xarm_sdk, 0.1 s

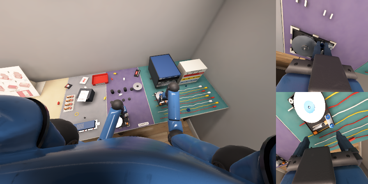R 490 -181 74, 0 1 -100, 8 -100 -1, 94. L 325 180 35, 0 1 -100, 52 -85 -1, 14. Base. Camera 98 10 821, 52 7 -85, 14 -99 0
right.set_servo_cartesian([490.5, -180.9, 73.7, -179.7, -0.2, 4.7])
right.set_gripper_position(850)
left.set_servo_cartesian([325.1, 180.0, 35.0, -179.7, -0.3, 31.5])
left.set_gripper_position(126)
base.move(0.0, 0.0, 0.0)

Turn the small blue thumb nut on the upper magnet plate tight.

left.set_servo_cartesian([325.7, 180.1, 35.7, -179.9, -0.2, 3.6])
left.set_gripper_position(71)
